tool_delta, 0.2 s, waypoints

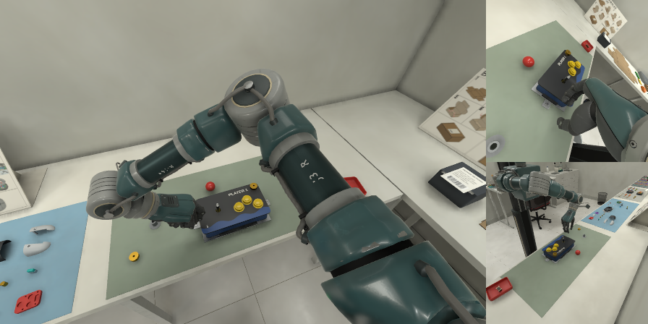R -158 522 282, 1 100 -1, 92 0 38, 33, tips 15 23 124, 24 71 125, 6 71 125, -10 40 66, -21 39 59. Base. Head -20 46. Camera 609, 0 72 70, 100 0 0

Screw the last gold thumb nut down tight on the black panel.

R498472509500500448500t500500500i500499500m500499500r500500500l499500499 B500500500
